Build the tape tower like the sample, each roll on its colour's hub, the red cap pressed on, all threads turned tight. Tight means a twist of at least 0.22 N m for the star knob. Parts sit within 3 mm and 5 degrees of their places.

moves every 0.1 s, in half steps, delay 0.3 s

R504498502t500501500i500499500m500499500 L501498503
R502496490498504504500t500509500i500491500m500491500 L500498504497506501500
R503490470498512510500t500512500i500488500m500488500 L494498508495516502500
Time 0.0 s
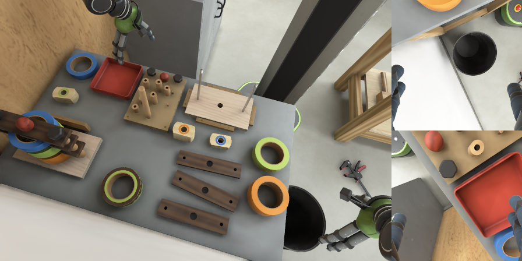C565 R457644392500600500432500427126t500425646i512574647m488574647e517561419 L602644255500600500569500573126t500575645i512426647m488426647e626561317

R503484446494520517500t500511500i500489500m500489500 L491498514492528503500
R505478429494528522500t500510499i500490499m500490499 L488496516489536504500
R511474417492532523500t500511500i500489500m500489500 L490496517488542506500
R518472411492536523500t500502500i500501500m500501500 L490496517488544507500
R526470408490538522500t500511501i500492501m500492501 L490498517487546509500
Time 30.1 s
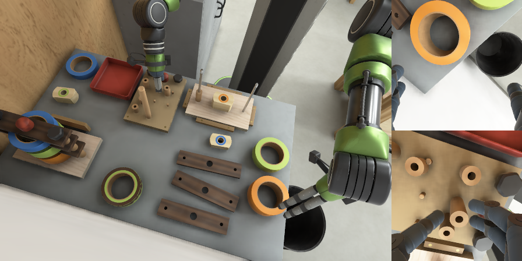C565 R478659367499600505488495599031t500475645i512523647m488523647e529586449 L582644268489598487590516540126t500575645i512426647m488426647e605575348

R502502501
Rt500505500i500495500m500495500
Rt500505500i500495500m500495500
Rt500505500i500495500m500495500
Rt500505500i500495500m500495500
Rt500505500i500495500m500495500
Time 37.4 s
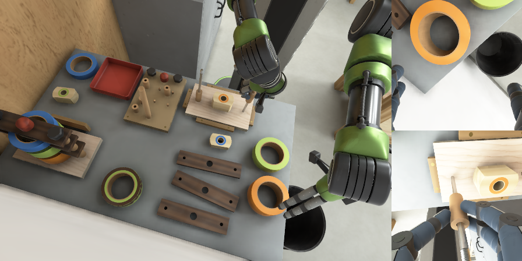C565 R555645347500593537402492520011t500486645i512513646m488514647e533578415 L582644268489598487590516540126t500575645i512426647m488426647e605575348

R500556504
R500542504
R501528503
R501520503
hold
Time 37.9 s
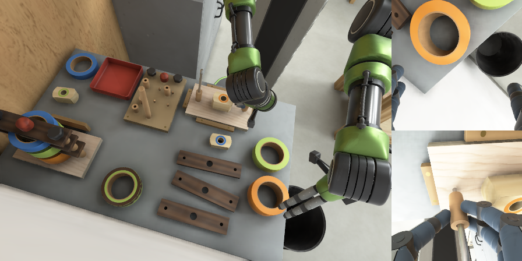C565 R555658347501590543402492520011t500485645i512513645m488514647e533574407 L582644268489598487590516540126t500575645i512426647m488426647e605575348

Ri500493498m500491496
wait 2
Rt500503499i500497499m500495498
R501498503t500499500i500499500m500499500
Rt500498500i500501500m500501500
R501496503t500497500i500503500m500503500
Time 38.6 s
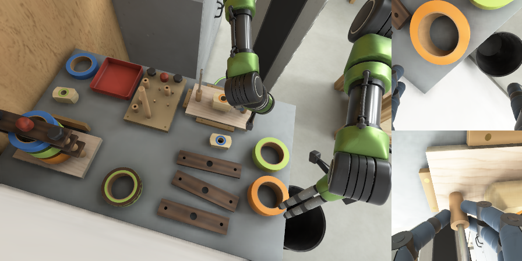C565 R555660347501591542402492520011t500485645i512513645m488515647e534573406 L582644268489598487590516540126t500575645i512426647m488426647e605575348

Rt500496500i500504500m500504500
Rt500494500i500507500m500506499
Ri500508501
Ri500504501m500503500
Ri500501501m500501500
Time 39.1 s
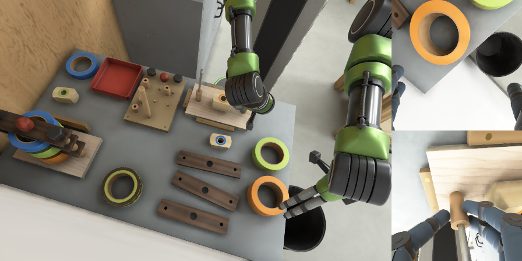C565 R555660347501590543402492520019t500482646i512517646m488518647e534574406 L582644268489598487590516540126t500575645i512426647m488426647e605575348

hold
R498500504m500499500
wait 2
R498472504 L488506506501510498500t500497501i500502501m500502501
R498442504 L478514509504520497500t500490504i500508503m500508503
R498404504 L467520513505532494500t500496501i500503501m500503501
R498378504 L465522512506538492500t500489504i500509503m500509503
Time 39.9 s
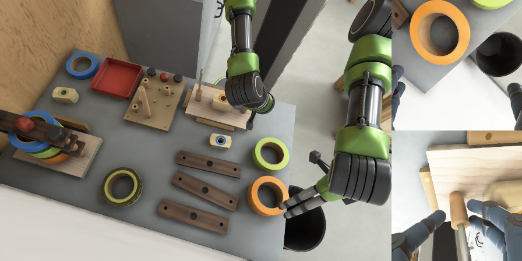C565 R555660347501591543402492520027t500477646i512521647m488521647e533574407 L582644268489598487590516540126t500575645i512426647m488426647e605575348

R500362504 L465522512506542492500t500482504i500514503m500514503
R496356505 L465522512506544492500t500504498i500498498m500498498
R477364507500502500500 L467522513506544492500t500502499i500498499m500498499
R451378510498508499500 L468520511507544490500t500514495i500490496m500490496
R414416514496516500500 L468520511505542489500t500507497
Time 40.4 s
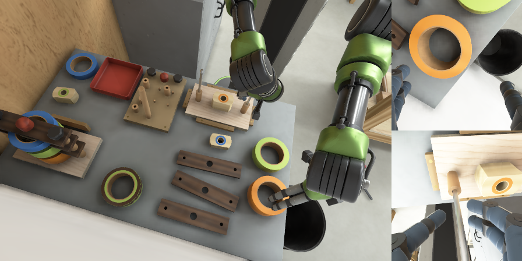C565 R555639347501591542402492520026t500477646i512521647m488521647e533578414 L576648270491599493598510517104t500559651i512438650m488438650e601573347

R381456517493526501500 L465520512504540491500
R360492520490534502500 L467520513502534492500
R355510522488540503500 L470518512501528494500i500499500m500499500
R357518521485544504500 L480512510
R364520520484546506500
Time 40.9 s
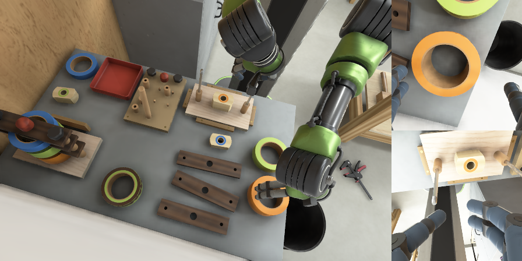C565 R540620348505592538405493530026t500477646i512521647m488521647e527580419 L569653272497600500599503487125t500572646i512429647m488429647e596571346

R370522518483546508500 L498500504500502500500
R376520519484546510500
R379520518486546511500
R381520517486546511500
R381520517486546511500
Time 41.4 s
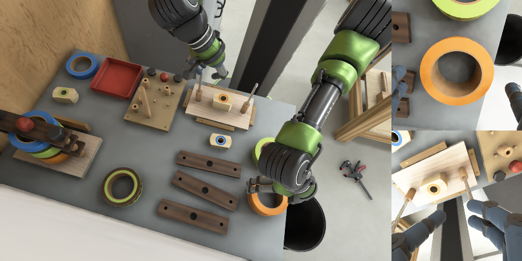C565 R511624352513596525419496559026t500477646i512521647m488521647e521582429 L566655273499600500597501477126t500572646i512429647m488429647e594571346

R383520518488546512500
R383518518489546515500
R381518517489548515500
R377520517491548515500
R372522517491546515500
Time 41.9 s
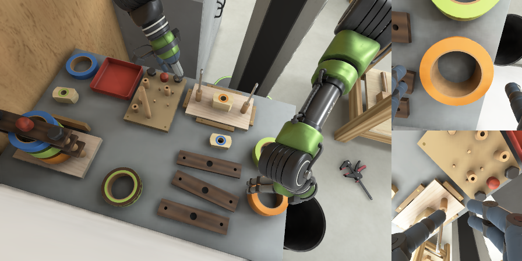C565 R486628355512599511444498583026t500477646i512521647m488521647e518583434 L566655273499600500597501477126t500572646i512429647m488429647e594571346

R366522516492544516500
R364522517492544516500
R368524517495540515500
R379528518496534514500
R405538513498524510500
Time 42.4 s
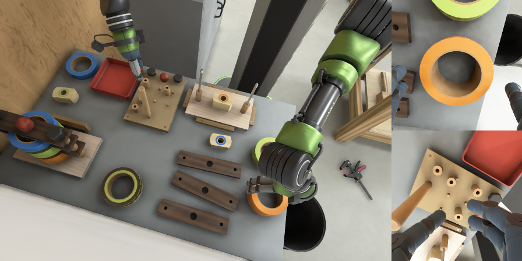C565 R459633358504600502474499597026t500477646i512521647m488521647e513582435 L566655273499600500597501477126t500572646i512429647m488429647e594571346

R431544510498516508500
R463534507
hold
R499504502499502502500
hold
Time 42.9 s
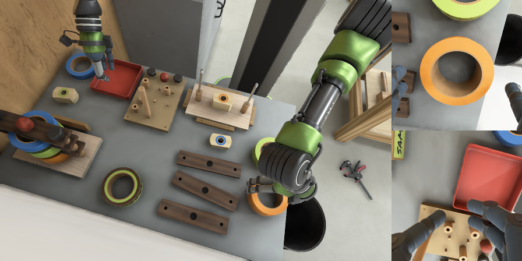C565 R438641361497600499495501600026t500477646i512521647m488521647e506580432 L566655273499600500597501477126t500572646i512429647m488429647e594571346

hold
hold
hold
hold
R503498499 L502498501
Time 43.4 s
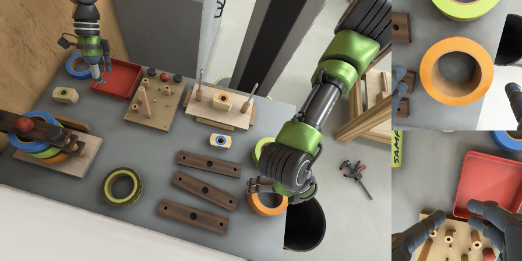C565 R436642361496600499496501600026t500477646i512521647m488521647e506580432 L566655273499600500597501477126t500572646i512429647m488429647e594571346

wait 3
L502510501
L502520501
L502530501
L501532503
L501532503
L503528504
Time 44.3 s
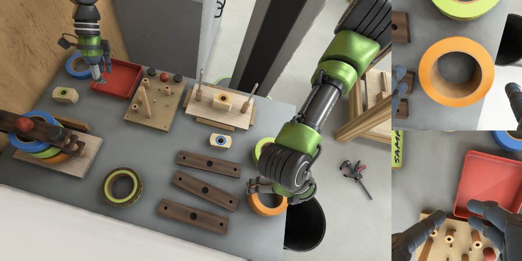C565 R437642360496600499496501600026t500477646i512521647m488521647e506580432 L566658273499600500597501477126t500572646i512429647m488429647e593569344

hold
hold
hold
hold
L501500503t500495500i500505500m500505500
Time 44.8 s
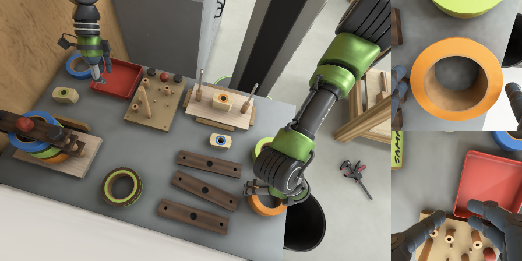C565 R437642360496600499496501600026t500477646i512521647m488521647e506580432 L566663273499600500597501477126t500572646i512429647m488429647e591567342

L501502503
Li500505500m500505500
Lt500496500i500504500m500504500
Lt500496500i500505500m500505500
Lt500496500
Lt500496500i500504500m500504500
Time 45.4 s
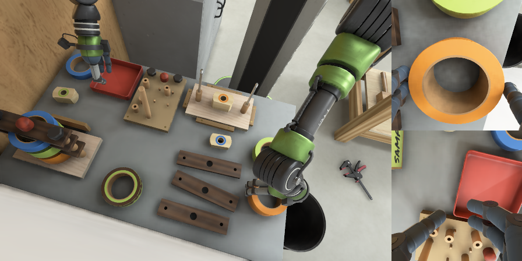C565 R437642360496600499496501600026t500477646i512521647m488521647e506580432 L566664273499600500597501477110t500565646i512437647m488437647e591567341

Lt500501500i500499500m500504500
Lt500493501i500505501m500505501
Lt500485502i500512502m500511502
Lt500476502i500517502m500516502
Lt500478502m500516502
Lt500478501i500518501m500518501
L502494501t500480501m500519501
L502478501i500518501
L501456503
L501430507
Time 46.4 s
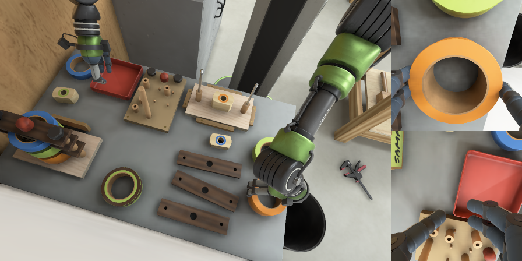C565 R437642360496600499496501600026t500477646i512521647m488521647e506580432 L566664273499600500597501477102t500559646i512440647m488440647e591567341

L499408511
L496388518
L493376525500502500500
L487372536500510500500
L485374546499518502500
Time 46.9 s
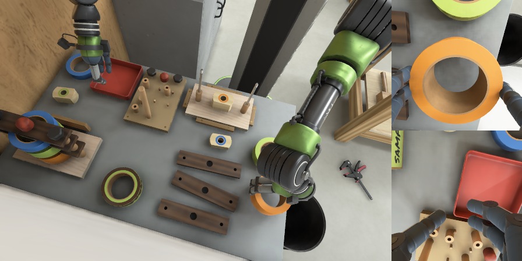C565 R437642360496600499496501600026t500477646i512521647m488521647e506580432 L566653274499600500597501477102t500560646i512441647m488441647e595572348

L478380560497528501500
L475386572495534502500
L469396585492538503500
L466408595491542505500
L463424602491544505500
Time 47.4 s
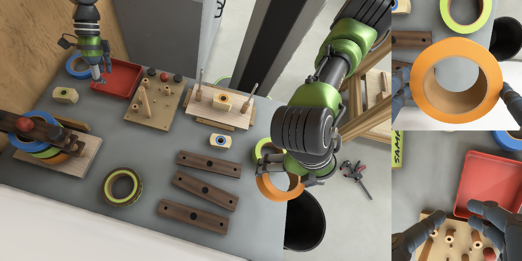C565 R437642360496600499496501600026t500477646i512521647m488521647e506580432 L562627282498600499594501467102t500560646i512441647m488441647e599578359

L461436606494546504500
L460450607496546503500
L460460607497546501500
L459470609497546501500
L459478611500546500500
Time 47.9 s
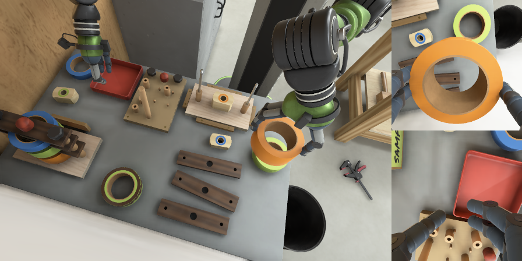C565 R437642360496600499496501600026t500477646i512521647m488521647e506580432 L554610302494600494580501439102t500560646i512441647m488441647e604583373

L456488612501546498500
L458500613504546497500
L456518612504546497500
L457538610504546495500
L460562603505544494500
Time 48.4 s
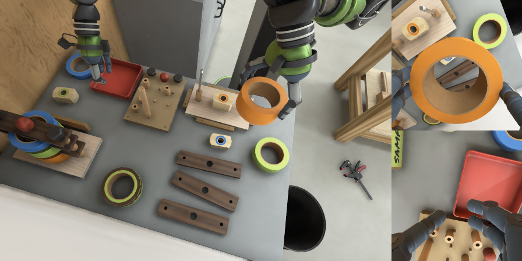C565 R437642360496600499496501600026t500477646i512521647m488521647e506580432 L545605325493600494555499417102t500560646i512441647m488441647e609585382

L465584592506542492500
L472604573506538492500
L481616555503534493500
L487620536502524496500
L493614525503516499500
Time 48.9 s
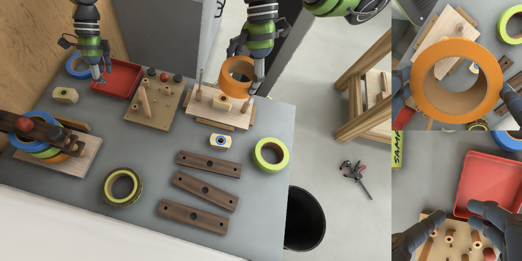C565 R437642360496600499496501600026t500477646i512521647m488521647e506580432 L536616347497600499526500403102t500560646i512441647m488441647e614585387

L498600514
L501580507
L503550504
hold
L502506501
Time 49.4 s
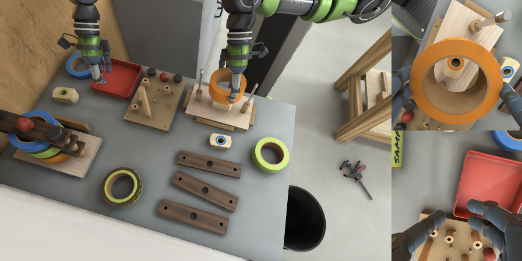C565 R437642360496600499496501600026t500477646i512521647m488521647e506580432 L534640353500600501512501401102t500560646i512441647m488441647e616586388

hold
hold
hold
L502498501
L503504499498500499500
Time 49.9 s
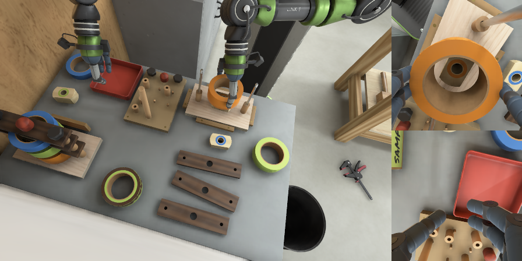C565 R437642360496600499496501600026t500477646i512521647m488521647e506580432 L534645354500600501512501401102t500560646i512441647m488441647e617586388

L504508500
L504510500
L504510502498500499500
L504510502
L502512501
L502512501
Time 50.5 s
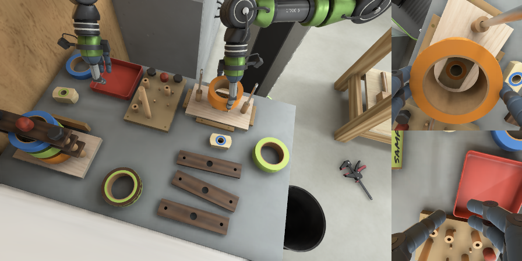C565 R437642360496600499496501600026t500477646i512521647m488521647e506580432 L534647353500600500512500401102t500560646i512441647m488441647e617586388

L502510501
hold
hold
hold
L502520501
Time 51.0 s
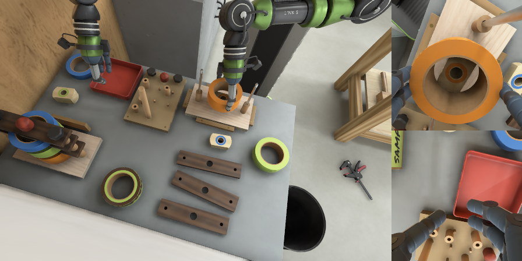C565 R436642360496600499496501600026t500477646i512521647m488521647e506580432 L534649353501600500512500401102t500560646i512441647m488441647e616586388

L500540500
L500552500
L501544498
L503532499
L502522501
hold
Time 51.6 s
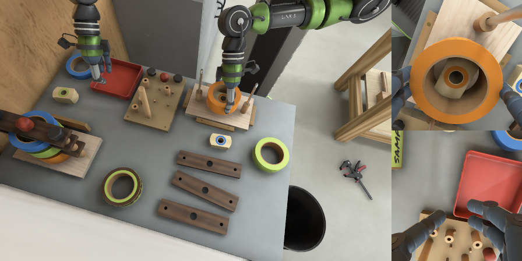C565 R437642360496600499496501600026t500477646i512521647m488521647e506580432 L534655353501600500512500401102t500560646i512441647m488441647e615586388

L502504501
hold
hold
hold
L502498501t500484502i500513502m500514502
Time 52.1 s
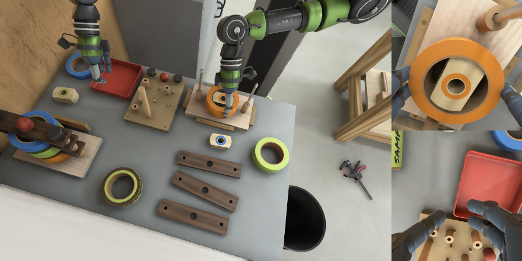C565 R437642360496600499496501600026t500477646i512521647m488521647e506580432 L534660353501600500512500401104t500561645i512440647m488440647e614585387

Lt500494501i500504501m500505501
Lt500501500i500499500m500499500
Lt500502500i500498500m500498500
Lt500503500i500497500m500497500
Lt500504500i500496500m500496500
Lt500506500i500495500m500495500
hold
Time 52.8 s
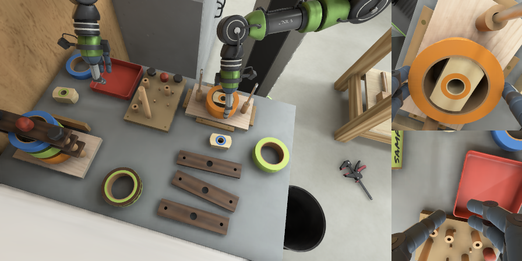C565 R437642360496600499496501600026t500477646i512521647m488521647e506580432 L534659353501600500512500401110t500564645i512437647m488437646e614585387

Lt500502500
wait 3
L502478501
L502460501
L502460501
hold
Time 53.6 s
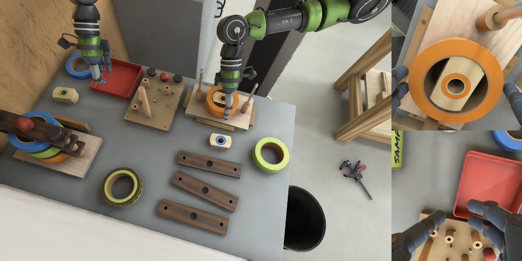C565 R437642360496600499496501600026t500477646i512521647m488521647e506580432 L534659353501600500512500401120t500569645i512431647m488432646e614585387

hold
hold
hold
L502474501t500491500i500509500m500509500
L500446500t500487500i500512500m500513500
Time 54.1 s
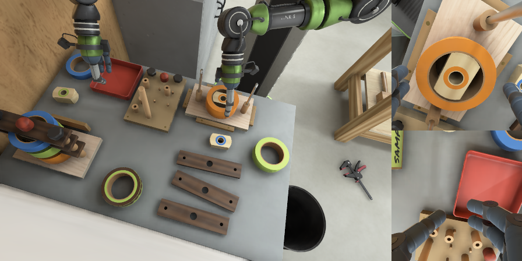C565 R437642360496600499496501600026t500477646i512521647m488521647e506580432 L534654353501600500512500401120t500569645i512431647m488432646e615586388

L494414499t500487500i500512500m500512500
L486398498t500488500i500511500m500512500
L474390494501504498500t500487500i500512500m500512500
L460392490501506498500t500487500i500512500m500512500
L442400486503510499500t500488500i500512500m500512500
L426412483502514501500t500488500i500512500m500512500
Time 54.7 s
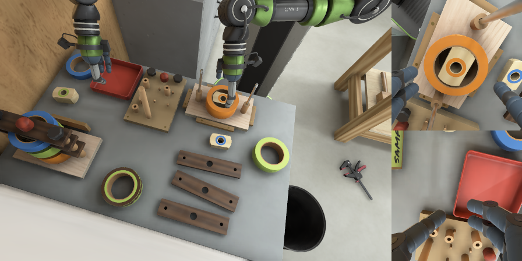C565 R437642360496600499496501600026t500477646i512521647m488521647e506580432 L532640353500600500512500401090t500554645i512446647m488447647e614585387

L408432479502518501500t500488500i500512500m500512500
L398450478502520501500t500488500i500512500m500512500
L390470475504520502500t500488500i500512500m500512500
L386484475504520502500t500489500i500512500m500512500
L387498473504520502500t500495500i500505500m500505500
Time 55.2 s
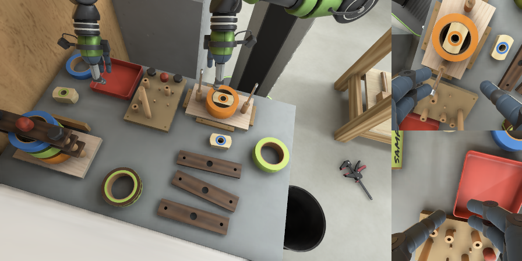C565 R436642360496600499496501600026t500477646i512521647m488521647e506580432 L518622349501600501503501400054t500535645i512464647m488464647e598582384

L386504475502520501500t500496500i500505500m500505500
L387508473502520501500m500502500
L388508474502518501500t500491497i500507498m500506498
L397508475502516501500t500497499i500502499m500502499
L408506479501514503500t500492497i500506498m500506498
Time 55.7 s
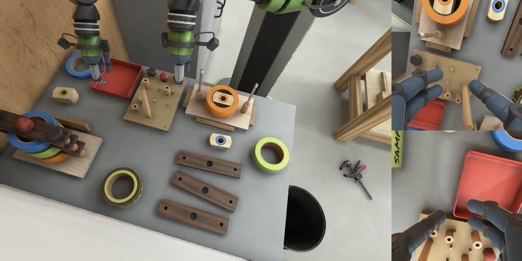C565 R436642360496600499496501600026t500477646i512521647m488521647e506580432 L493620344502600503488504401031t500524645i512475647m488476647e576573379

L426504483501510503500t500504502i500499501m500499501
L444502487501506503500
L468500494
hold
Lt500501500
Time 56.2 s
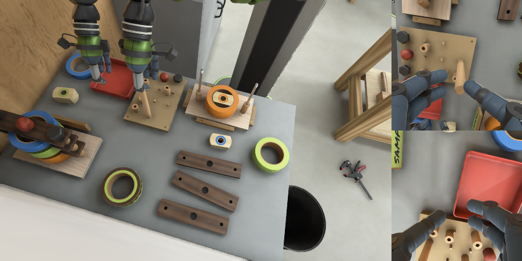C565 R436642360496600499496501600026t500477646i512521647m488521647e506580432 L473622340502600505478505403021t500519644i512480646m488480645e559560374

L503498499
hold
hold
L502512501
L502526501
L504542502499500502500
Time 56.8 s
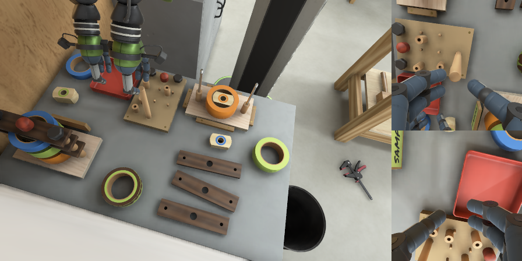C565 R437642360496600499496501600026t500477646i512521647m488521647e506580432 L470622339502600505477505403027t500523646i512478647m488478646e557558373

L504546502
L504546502
L504538500
L504524500
hold
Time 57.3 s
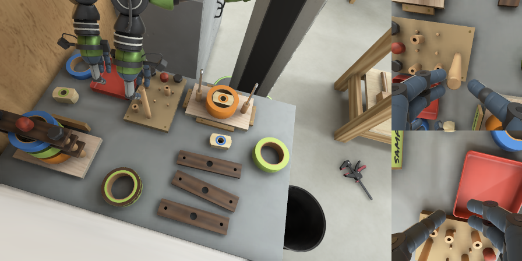C565 R436642360496600499496501600026t500477646i512521647m488521647e506580432 L469630339501600505477505403027t500523646i512478647m488478646e556557373

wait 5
L504496500
hold
hold
hold
L504500502t500495500i500504500m500504500
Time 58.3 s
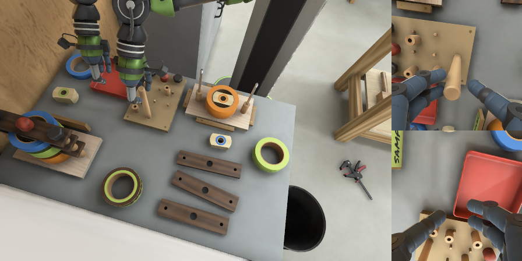C565 R436642360496600499496501600026t500477646i512521647m488521647e506580432 L469633339501600504477505403027t500523646i512478647m488478646e556556373

Li500505500
L504500502t500495500m500504500
Lt500495500i500505500m500504500
Lt500495500i500505500m500504500
L504498500t500495500i500505500m500504500
Lt500495500i500505500m500505500
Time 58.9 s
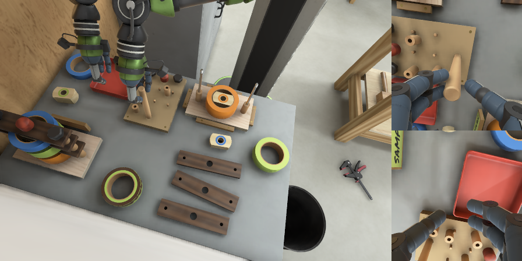C565 R436642360496600499496501600026t500477646i512521647m488521647e506580432 L470633339501600504477505403018t500518646i512483647m488482646e555556373

Lt500499500i500501500m500501500
Lt500488494i500509496m500509496
Lt500476487i500519491m500518492
Lt500468480i500525487m500525488
L502492501t500471481
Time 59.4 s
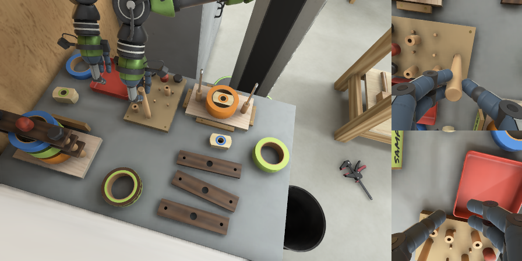C565 R436642360496600499496501600026t500477646i512521647m488521647e506580432 L470633339501600504477505403011t500514646i512486647m488485647e556557373

L504466502t500472482i500524488m500524488
L506438501t500472483
L522422504
L545424508
L574442517
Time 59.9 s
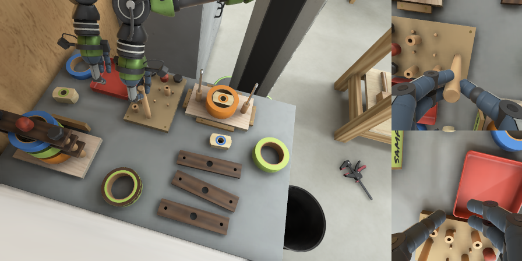C565 R436642360496600499496501600026t500477646i512521647m488521647e506580432 L470631339501600505477505403006t500510644i512488646m488486646e557558373

L595460523
L614472525
L626478528
L636478531501500498500
L639478533
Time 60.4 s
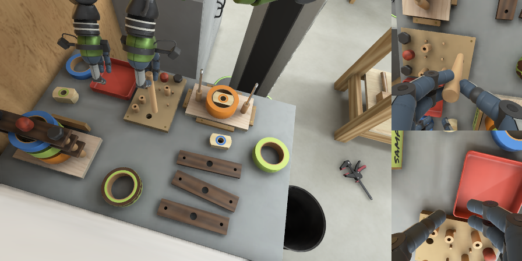C565 R436642360496600499496501600026t500477646i512521647m488521647e506580432 L481618341500600504477504403006t500510644i512488646m488486646e572570377

L642478532
L640480531t500473484m500525487
L635482528
L624488528
L602506524
